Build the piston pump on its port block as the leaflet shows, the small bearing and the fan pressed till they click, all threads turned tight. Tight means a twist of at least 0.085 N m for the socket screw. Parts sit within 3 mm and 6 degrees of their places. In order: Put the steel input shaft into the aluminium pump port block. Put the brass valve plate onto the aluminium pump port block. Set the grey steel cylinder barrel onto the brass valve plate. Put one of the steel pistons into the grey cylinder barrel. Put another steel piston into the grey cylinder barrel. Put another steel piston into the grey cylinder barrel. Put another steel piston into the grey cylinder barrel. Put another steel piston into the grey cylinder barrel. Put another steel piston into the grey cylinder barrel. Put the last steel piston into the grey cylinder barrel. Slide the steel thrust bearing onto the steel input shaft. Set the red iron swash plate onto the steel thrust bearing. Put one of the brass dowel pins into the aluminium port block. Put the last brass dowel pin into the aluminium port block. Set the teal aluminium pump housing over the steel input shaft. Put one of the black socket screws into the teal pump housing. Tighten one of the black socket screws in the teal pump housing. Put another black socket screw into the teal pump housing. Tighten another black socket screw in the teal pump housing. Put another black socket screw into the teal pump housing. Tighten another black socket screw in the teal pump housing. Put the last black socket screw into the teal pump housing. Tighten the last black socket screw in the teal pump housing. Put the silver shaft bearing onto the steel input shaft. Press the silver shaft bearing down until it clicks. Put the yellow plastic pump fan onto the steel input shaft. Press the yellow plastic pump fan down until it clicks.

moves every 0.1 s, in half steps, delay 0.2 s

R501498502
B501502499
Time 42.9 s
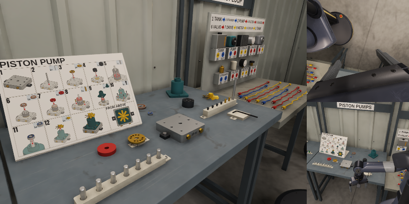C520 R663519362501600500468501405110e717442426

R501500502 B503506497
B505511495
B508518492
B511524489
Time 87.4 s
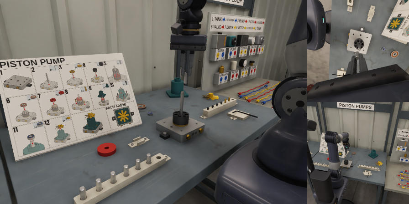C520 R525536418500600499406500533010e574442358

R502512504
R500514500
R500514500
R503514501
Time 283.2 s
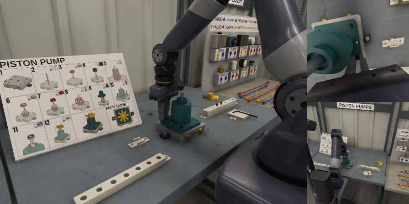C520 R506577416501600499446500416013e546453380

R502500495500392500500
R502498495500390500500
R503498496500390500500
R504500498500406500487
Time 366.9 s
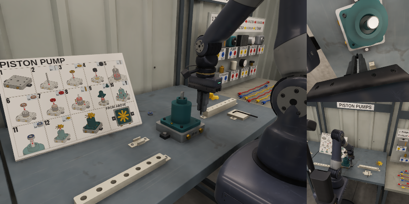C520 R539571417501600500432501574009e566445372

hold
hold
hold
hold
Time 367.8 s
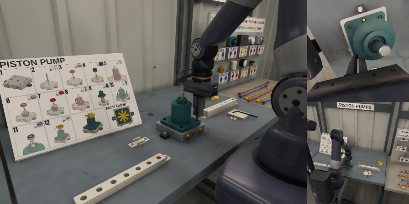C520 R537573414500600499433501574009e564445373

hold
hold
hold
R502506499
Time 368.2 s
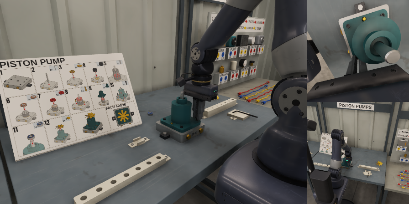C520 R537576414500600499433501574009e563446375

R502512499
R500510500
hold
hold
R500502500500542500500
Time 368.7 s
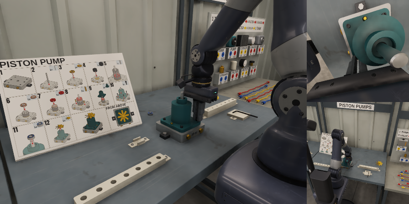C520 R537577414500600499433501574009e562447377

R502502499500584500500
R501502497501598502500
R501502497500602500500
R499502498500600500500
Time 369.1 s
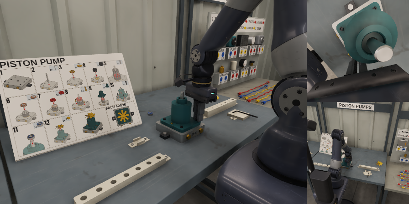C520 R538577414500600499457501590009e563447376

R499502498502600499500
R497502499500600500500
R497502499500594500510
R498502501500560500505
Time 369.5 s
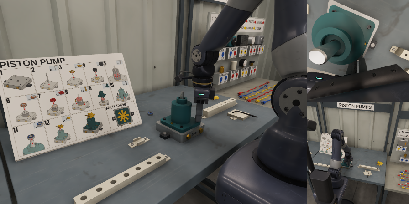C520 R538577413500600499531501595009e563446376

hold
R501498502500504500500
R502498499500494500500
R503500501500458500500
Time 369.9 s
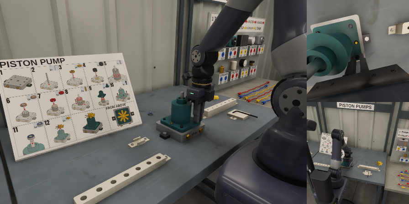C520 R537577413500600499569501572014e562447376

R502500504500420500500
R502498504500404500500
R502498504500402500500
R502500504501400502500
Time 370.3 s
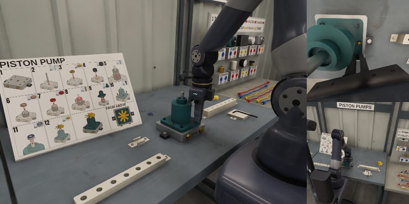C520 R537577413500600499544501590014e562447376

R502500504501400502500
R499500503500400500500
R499500503500414500486
R500500500500484500500
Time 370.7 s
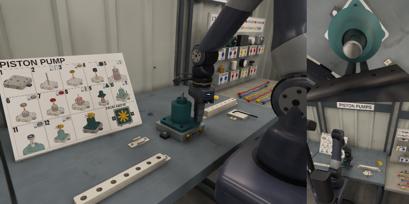C520 R538577414500600499471501596014e563447376

R502498499500558500500
R502498499500594500500
R501498497500602500500
R499498498500602500500
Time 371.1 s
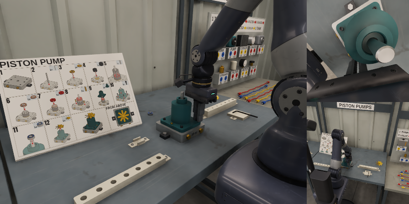C520 R538577414500600499457501590008e562447377

R499498498502602499500
R497498499502602499500
R497498499500588500510
R499498503501518502505
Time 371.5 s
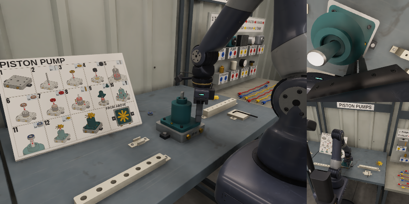C520 R538577413500600499531501595008e563447376

R502498504500442500500
R504500503500408500500
R502500504500402500500
R502500504500400500500
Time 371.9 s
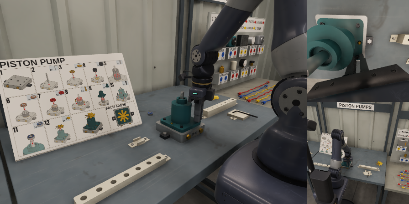C520 R537577413500600499544501590013e563446376

R501500502500400500500
R499500503500400500500
R499500503500414500487
R501500502500484500500
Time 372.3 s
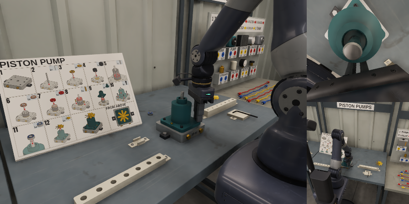C520 R537577414500600499462501592013e562447377

R504498498500558500500
R502498499501596502500
R501498497501604502500
R499498498500602500500
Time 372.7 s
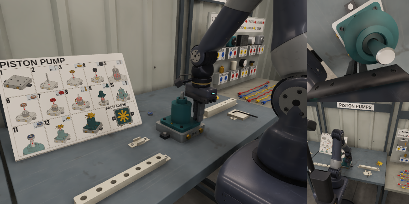C520 R537577414501600499457501590008e562447377

R499498498500600500500
R499498498500602500500
R497498499500588500510
R499498503502518499505
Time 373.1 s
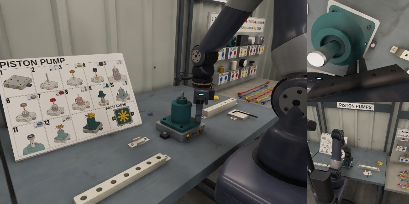C520 R538577413500600499531501595008e562447376

R502498504500442500500
R504500503500406500500
R502500504501400502500
R502500504500400500500
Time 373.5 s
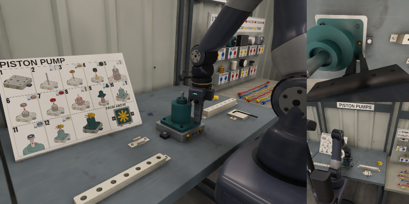C520 R537577413500600499545501590013e562447376

R502500504500400500500
R499500503500400500500
R499498503500414500487
R500498500500484500500
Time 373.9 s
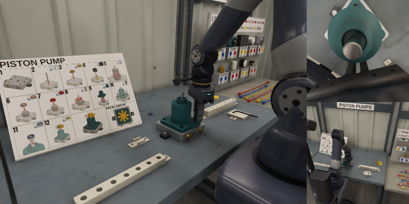C520 R537577414500600499462501592013e562447377

R500498500500560500500
R502498499500594500500
R501498497501600502500
R499498498501602502500
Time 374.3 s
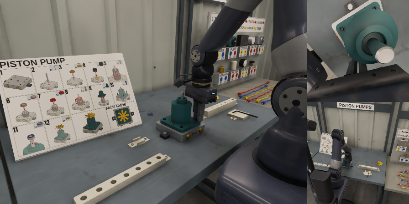C520 R538577414501600499458501591008e562447377

R499498498500604500500
R499498498500602500500
R497498499500586500510
R499498503502516499505
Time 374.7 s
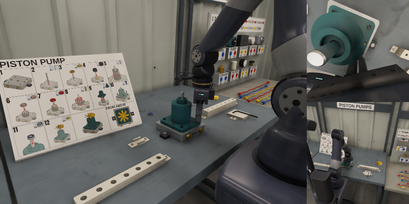C520 R538577413500600499541501591008e563446376

R502500504500442500500
R504500503500406500500
R504500503500400500500
R502500504500400500500
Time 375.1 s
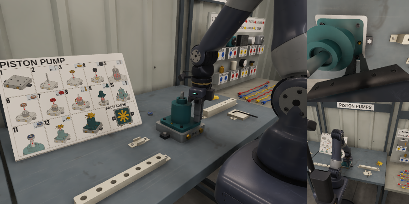C520 R537577413500600499545501590013e562447376

R500500504500400500500
R499498503500400500500
R499498503500414500487
R500500500500484500500
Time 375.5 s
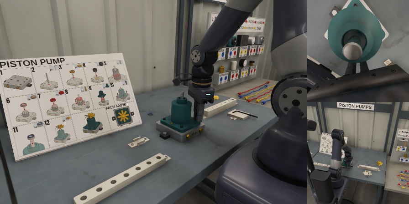C520 R537577414500600499471501596013e562447377

R503500496500558500500
R502500499501594502500
R501500497501600502500
R499500498500602500500
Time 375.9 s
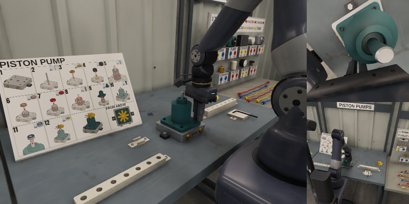C520 R538577414501600499457501591009e562447376

R499500498500602500500
R497500499500600500500
R497500499500592500500
R498498501501558502500
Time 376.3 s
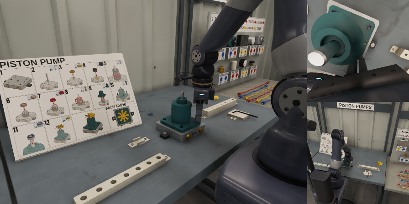C520 R538577413500600499540501592009e563446376

R499496503501520502500
hold
hold
R499498503502500499500
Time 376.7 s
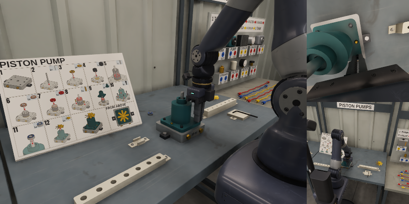C520 R537577412500600499569501572008e563446376

R499498503502494499510
R500500504501458502505
R503500505501420502500
R504500503500402500500
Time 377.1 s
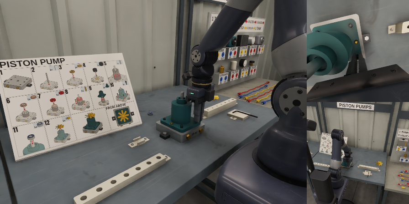C520 R537577413500600499569500573011e562446376

R504500503500400500500
R502500504500400500500
R500498504500400500500
R499498503500400500500
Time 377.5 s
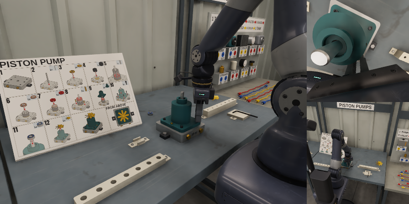C520 R538577414500600499499501600013e563447376

R499500503500414500486
R500500500500484500500
R502500499500558500500
R501500497500594500500
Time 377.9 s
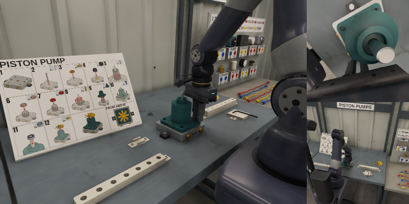C520 R537577414500600499441501581010e562447377

R501500497500602500500
R499500498500602500500
R499500498502602499500
R497500499502600499500
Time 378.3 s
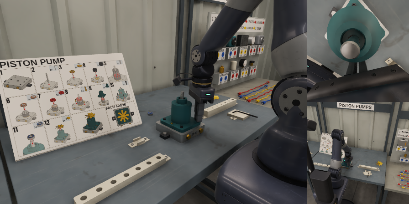C520 R538577413500600499493501600008e563447376

R497500499501586502510
R499498503501518502505
R502500504500444500500
R502500504500408500500
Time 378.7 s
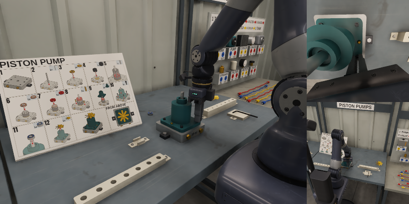C520 R537577413500600499560501580010e563446376

R502500504500400500500
R502498504500400500500
R502498504500400500500
R500500504501398502500
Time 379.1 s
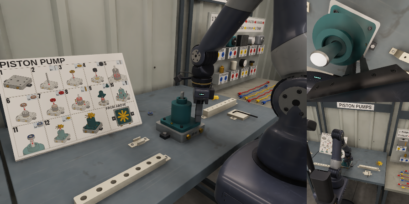C520 R537577414500600499499501600013e562447376

R499500503501412502487
R500500500500484500500
R501500497500560500500
R501500497500594500500
